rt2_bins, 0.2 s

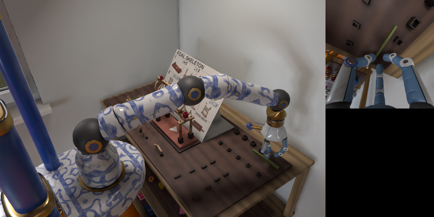R 650 -287 67, 4 -6 -100, 100 -8 4, 20, tips 0 -19 147, 15 9 147, -16 9 146. Base. Camera -122 -633 833, 48 66 -57, 78 -62 -6

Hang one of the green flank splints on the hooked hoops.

0 129 128 118 129 130 126 218 128 128 128 128 128 128 128 128 128 128 128 128
